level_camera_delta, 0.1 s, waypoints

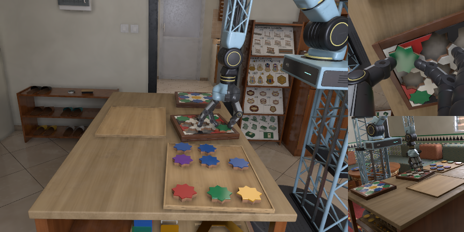R 225 412 1058, 0 100 1, -98 0 19, 35, tips 0 -31 175, 30 96 176, 0 27 177, -30 105 172. Base. Camera 466, 1 34 94, 100 -4 0

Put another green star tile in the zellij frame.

R500506500499501500486t500522492i500500500m500468486r500503497 B500500500
